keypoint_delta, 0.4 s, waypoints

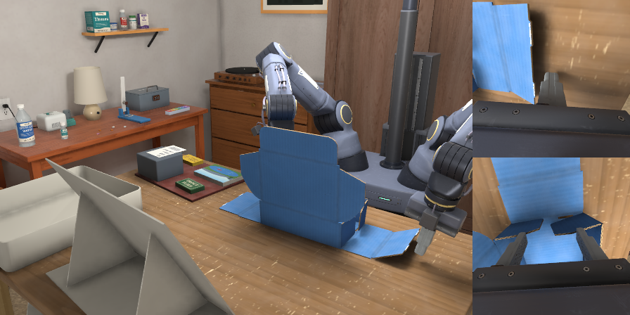R 115 486 1139, 0 100 2, 64 -2 76, 76. L 413 536 881, -14 98 12, 75 19 -63, 0. Base. Camera 570, 0 33 94, 100 1 0

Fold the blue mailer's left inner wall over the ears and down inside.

R500500500503500503497501496 L500500500504501497497500503 B500500500
